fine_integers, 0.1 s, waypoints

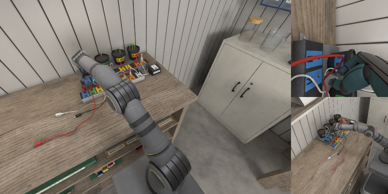R 715 82 90, 28 -47 -84, 86 50 0, 1, tips 17 29 104, 14 48 105, 6 37 53. Base. Head -30 49. Camera 8 119 570, 57 -34 -75, -51 -86 0
71491,8194,8952,13009,22637,-3896,61,1670,2949,10392,1351,4801,10532,562,3741,5276,0,0,0,-5317,8492

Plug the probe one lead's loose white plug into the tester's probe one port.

71551,8276,8923,13074,22697,-3880,0,1474,4750,9692,1725,2890,9667,560,3696,5349,1,58,0,-5249,8487
